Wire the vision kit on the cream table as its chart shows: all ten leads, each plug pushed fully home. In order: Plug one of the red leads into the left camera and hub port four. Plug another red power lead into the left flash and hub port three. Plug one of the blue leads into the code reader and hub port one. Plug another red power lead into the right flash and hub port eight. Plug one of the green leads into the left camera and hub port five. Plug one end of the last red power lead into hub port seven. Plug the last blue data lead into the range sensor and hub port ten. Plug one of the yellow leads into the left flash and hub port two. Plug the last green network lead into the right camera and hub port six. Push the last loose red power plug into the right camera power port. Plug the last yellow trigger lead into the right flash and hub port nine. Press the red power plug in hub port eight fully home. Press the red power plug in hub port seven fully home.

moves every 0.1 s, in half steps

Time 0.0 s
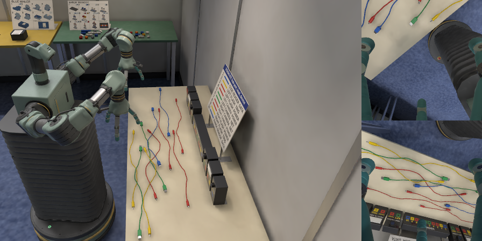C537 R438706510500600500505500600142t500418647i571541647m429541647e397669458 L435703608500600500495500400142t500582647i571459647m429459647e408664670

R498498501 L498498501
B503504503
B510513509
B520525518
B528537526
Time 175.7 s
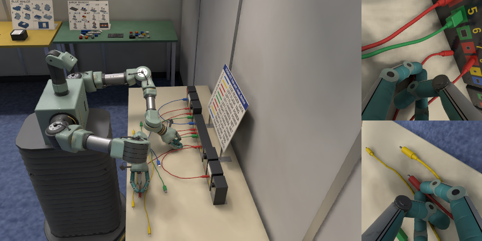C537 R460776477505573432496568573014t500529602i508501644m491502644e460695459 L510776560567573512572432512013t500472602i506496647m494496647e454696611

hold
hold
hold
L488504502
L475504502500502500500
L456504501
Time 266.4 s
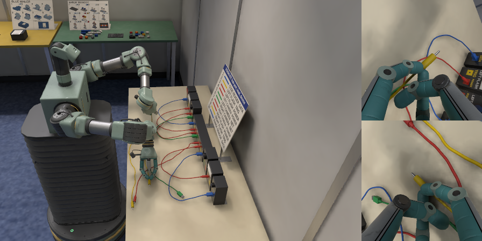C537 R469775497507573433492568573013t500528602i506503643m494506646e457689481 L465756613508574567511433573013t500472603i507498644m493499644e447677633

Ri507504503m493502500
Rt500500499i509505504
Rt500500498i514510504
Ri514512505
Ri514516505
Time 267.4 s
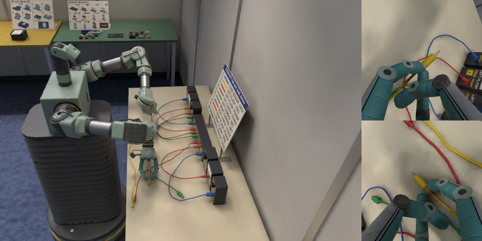C537 R470775497507573433492568573025t500528602i515510647m487508646e457690481 L465756613508574567511433573013t500472603i507498644m493499644e447677633

hold
hold
hold
hold
R499496503
R499496504
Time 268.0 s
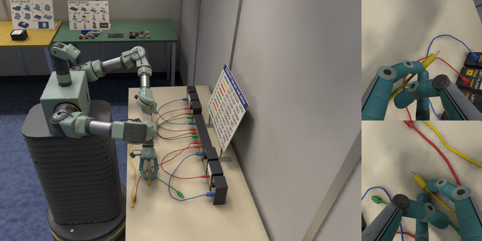C537 R470775497507574433492568573024t500528602i514509647m487508646e457690481 L465756613508574567511433573013t500472603i507498644m493499644e447677633

hold
hold
hold
hold
hold
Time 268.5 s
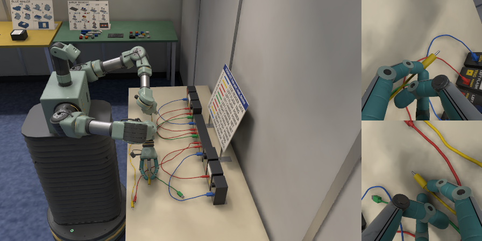C537 R470775497507574433492568573024t500528602i514509647m487508646e457689481 L465756613508574567511433573013t500472603i507498644m493499644e447677633

Ri498498499m501499500
hold
hold
hold
Ri499499500
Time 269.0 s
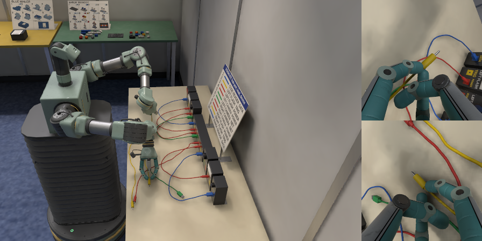C537 R470775497507574433492568573022t500528602i512508647m488507646e457689481 L465756613508574567511433573013t500472603i507498644m493499644e447677633

hold
hold
hold
hold
hold
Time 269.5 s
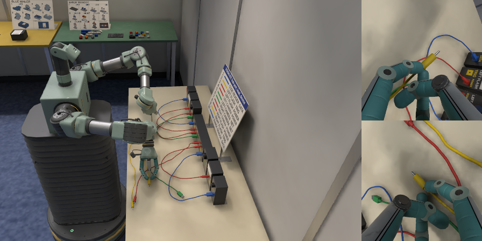C537 R470775497507574433492568573021t500528602i512507647m488507646e457689481 L465756613508574567511433573013t500472603i507498644m493499644e447677633

hold
R496498495 L497498497
R494500489 L498498492
R494500483 L499498484
R497502478t500500499 L500498479
R500502475 L501498477
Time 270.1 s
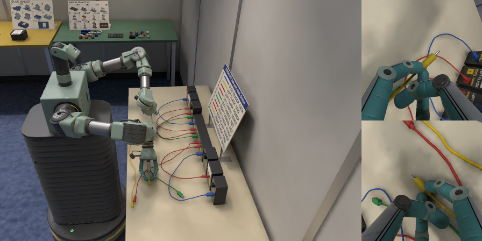C537 R469775495507574433492568573021t500528602i512507647m488507646e456690479 L465756611508574567511433573013t500472603i507498644m493499644e447677631

R500502475t500500499 L501498479
R501502479 L501498483
R500502481m501500501 L500498487
R500502487t500500501 L499498490
R499502492i500501500
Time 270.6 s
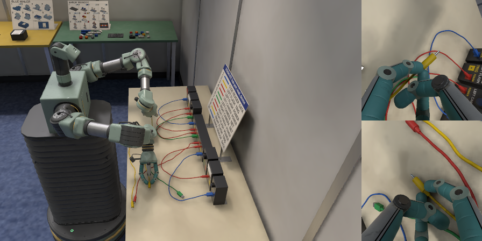C537 R470776491507574433492568573020t500528601i512506646m488506647e455690476 L466756607508574567511433573013t500472603i507498644m493499644e448677628

R498502494i499502500m501502501
Ri499503501m500503501
Rt500500499i499505501m499505501
Rt500500498i499506501m498507501
Ri499507501m498508500
Ri499507502m498509501
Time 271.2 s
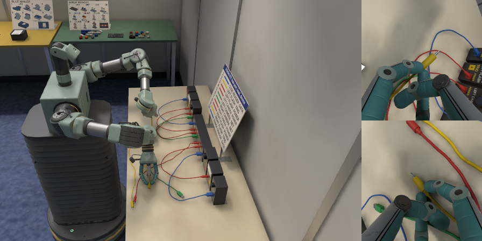C537 R470776490507573432492568573020t500528600i511506646m488507646e454690475 L466756607508574567511433573013t500472603i507498644m493499644e448677627

Rt500500501i500508502m498510501
R500502500500498500500i483493491m517494491
Rt500500502i483492490m518492490
Ri485493491
Ri487498493m513496493
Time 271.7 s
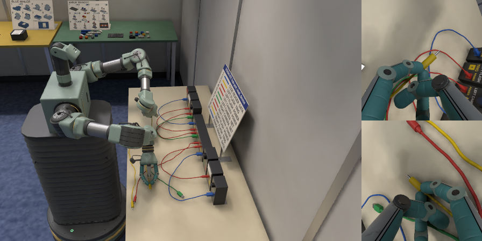C537 R470777490508573433491568573014t500528602i508502644m492503644e455690475 L466756607508574567511433573013t500472603i507498644m493499644e448677627

Ri487501494m512499494 L496496501
R497496503t500500499
hold
hold
hold
hold
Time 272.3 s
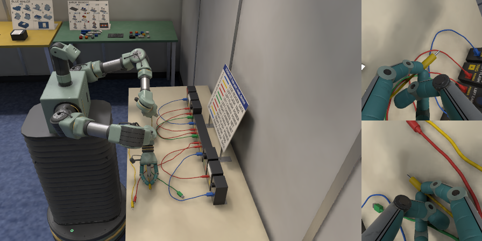C537 R470777490508573433491568573015t500528601i508503645m491504644e455690475 L466756607508574567511433573013t500472603i507498644m493499644e448677627

R497478503 L498496501
R496458506 L496492501
R495432510499498498500 L497490505500502500500
R495414518500494500500 L496486514500506500500
R496406539500488500500 L492486534498512501500
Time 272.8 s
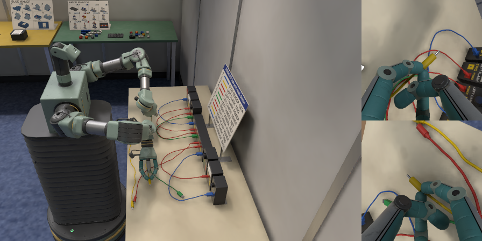C537 R470767491509574433490568573014t500528602i508503645m491504644e453684475 L466754607509574567512433573013t500472603i507498644m493499644e447676628

R497404562501482502500 L489484558498516501500
R499418589501478502500 L487482582498520501500
R504434610500474500500 L484482602499524503500
R506452618500474500500 L484482606497524503500
R507464613500476500500 L484482602497522503500
